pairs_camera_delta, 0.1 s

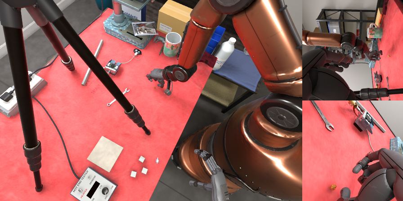R 19 -83 762, -6 41 91, -82 -53 19, 18, tips 14 18 90, 14 61 91, 5 36 62, -8 34 56. L 140 207 477, -59 -16 79, -27 96 0, 81, tips 13 10 103, 18 -89 104, 3 -89 105, -11 -90 102. Camera 1466, 6 -41 -91

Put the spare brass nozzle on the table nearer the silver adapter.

R: position x=+0 y=+0 z=+4 rotation rx=+0.0 ry=-0.2 rz=-0.5 grip=-2 thumb thumb_x=+0 thumb_y=+2 thumb_z=+0 index index_x=+0 index_y=-2 index_z=+0 middle middle_x=+0 middle_y=+0 middle_z=+0 ring ring_x=+0 ring_y=+0 ring_z=+0 | L: position x=+0 y=+0 z=+0 rotation rx=+0.0 ry=+0.0 rz=-0.1
